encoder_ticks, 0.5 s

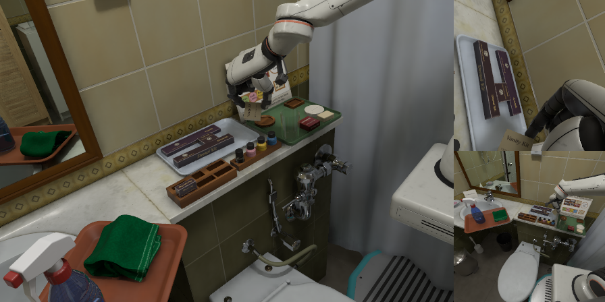R joints -30 1 115 -53 38 17, 593 201 122, 19 -36 -91, 90 44 1, 26, tips 21 34 177, 21 98 178, 9 64 89, -14 61 80, -31 59 72. Torso joints 390. Base. Camera -34 878 577, 63 -55 -55, -71 -69 -12
1703,2059,3356,1441,2481,2246,26,21,34,177,21,98,178,9,64,89,-14,61,80,-31,59,72,390,0,0,2048

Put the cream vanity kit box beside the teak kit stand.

1564,2088,3373,1128,2516,2392,10,22,45,175,23,87,176,9,64,89,-14,61,79,-31,59,72,390,0,0,2048
